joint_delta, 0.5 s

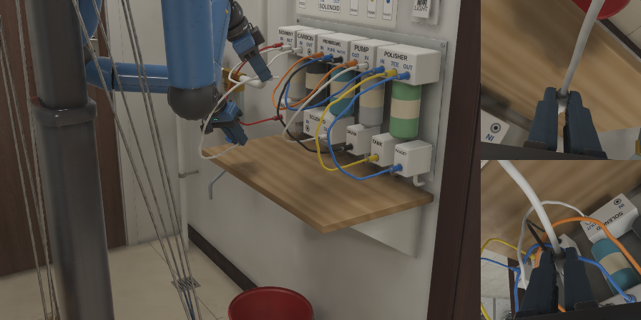R joints -51 -2 130 -29 -108 66, 386 -2 282, 53 -8 -84, 44 88 19, 13. L joints -25 -23 108 -19 -55 58, 391 138 71, 57 3 -82, -38 90 -23, 13. Torso joints 805. Base. Camera -399 -1253 590, 46 82 -34, 87 -50 -2

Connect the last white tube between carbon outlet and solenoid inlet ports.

R546669347580541306487 L605618425705507148488 B500500500
